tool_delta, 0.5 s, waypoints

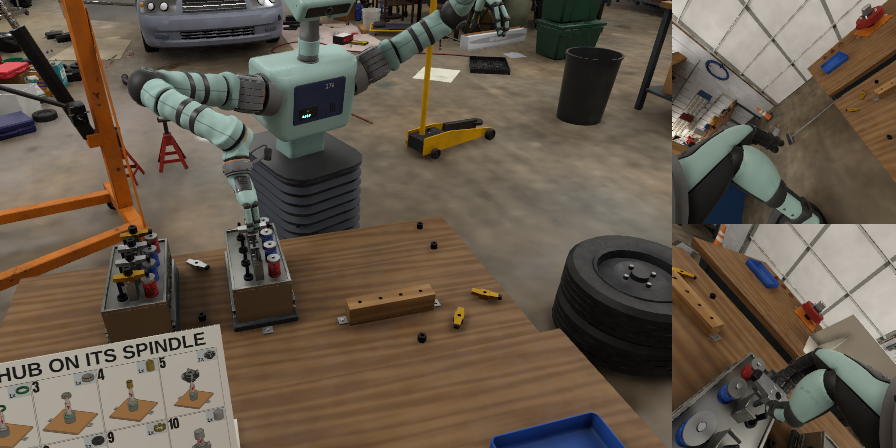R -194 619 981, 0 100 0, 28 0 -96, 17, tips 13 24 104, 20 54 105, 5 54 105. L 404 298 1454, 0 100 0, -57 0 82, 81, tips 13 10 103, 18 -89 104, 3 -90 105. Base. Camera 834, 0 53 85, 100 1 0

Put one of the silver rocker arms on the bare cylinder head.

R502501504499500501486t501517494i499491497m500491497 L500500500500500500500 B500500499
